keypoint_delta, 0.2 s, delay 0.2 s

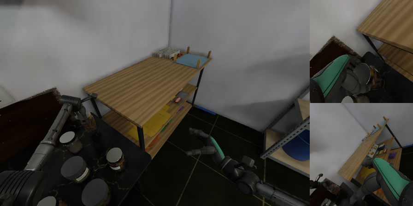R 156 465 284, -94 13 32, 32 -2 95, 96, tips 15 -14 122, 21 104 125, 4 108 124, -12 108 121, -28 107 101. L -428 534 492, 0 100 0, 62 0 -78, 65, tips 16 -7 125, 22 -88 125, 4 -88 126, -13 -81 122, -27 -84 110. Base. Head 0 36. Camera 1337, 0 65 76, 100 0 0

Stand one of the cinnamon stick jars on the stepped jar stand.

R538527474496487529519488520t500500501i500504498m500500500r500500500l500499501 L525412494484500508514499494t502456489i499528496m500518497r500503499l500500500 B500500500
